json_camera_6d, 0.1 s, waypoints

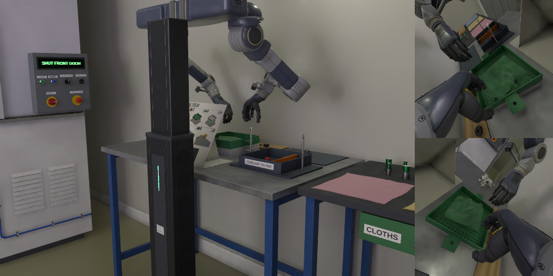R 221 -93 1913, 1 99 17, -69 -12 72, 61, tips 15 5 124, 21 80 125, 4 82 126, -12 80 121, -28 78 109. L 72 -95 2073, 1 99 17, -68 -12 72, 50, tips 15 -15 124, 21 -78 125, 4 -81 125, -13 -83 122, -27 -76 109. Base. Camera 1270, -1 -99 -17
{"right": {"position": [0.221, -0.093, 1.913], "rotation": [-0.727, 0.122, -0.675, -0.686, -0.118, 0.718], "gripper": 0.061, "thumb": [0.015, 0.005, 0.124], "index": [0.021, 0.080, 0.125], "middle": [0.004, 0.082, 0.126], "ring": [-0.012, 0.080, 0.121], "little": [-0.028, 0.078, 0.109]}, "left": {"position": [0.072, -0.095, 2.073], "rotation": [-0.729, 0.125, -0.674, -0.685, -0.117, 0.719], "gripper": 0.050, "thumb": [0.015, -0.015, 0.124], "index": [0.021, -0.078, 0.125], "middle": [0.004, -0.081, 0.125], "ring": [-0.013, -0.083, 0.122], "little": [-0.027, -0.076, 0.109]}, "base": [0.000, 0.000, 0.000]}

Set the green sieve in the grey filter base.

{"right": {"position": [0.221, -0.088, 1.914], "rotation": [-0.733, 0.122, -0.669, -0.680, -0.112, 0.725], "gripper": 0.046, "thumb": [0.015, 0.015, 0.125], "index": [0.021, 0.072, 0.125], "middle": [0.004, 0.073, 0.126], "ring": [-0.012, 0.072, 0.121], "little": [-0.028, 0.075, 0.109]}, "left": {"position": [0.072, -0.092, 2.073], "rotation": [-0.729, 0.125, -0.673, -0.684, -0.117, 0.720], "gripper": 0.038, "thumb": [0.015, -0.021, 0.124], "index": [0.021, -0.070, 0.125], "middle": [0.004, -0.073, 0.125], "ring": [-0.013, -0.074, 0.122], "little": [-0.027, -0.075, 0.109]}, "base": [0.000, 0.001, 0.000]}
